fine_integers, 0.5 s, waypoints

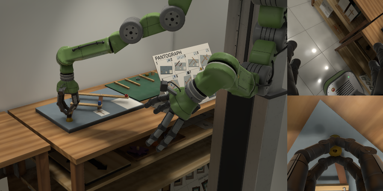R 462 -518 71, 0 0 -100, 73 -68 0, 0, tips 19 -4 146, 18 6 146, -18 5 146, -18 -4 146. L 523 192 311, 41 -55 -73, -52 -80 31, 126, tips 18 74 147, 18 -74 147, -18 -74 147, -18 74 147. Base. Camera 1132 989 809, -54 -75 -38, -82 57 2
46160,-51753,7071,28816,12494,-39,0,1900,-371,14603,1842,562,14595,-1842,510,14589,-1842,-432,14594,52298,19188,31126,24822,-5802,7697,12610,1844,7399,14658,1842,-7406,14655,-1842,-7406,14654,-1842,7405,14655,0,0,0

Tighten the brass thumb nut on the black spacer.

46190,-51763,7182,31039,-4469,8,0,1880,2090,13014,1842,-2934,12201,-1842,-2954,12202,-1842,2957,12204,52273,19217,31130,24821,-5799,7688,12610,1844,7402,14656,1842,-7410,14652,-1842,-7410,14652,-1842,7410,14652,-2,-1,1
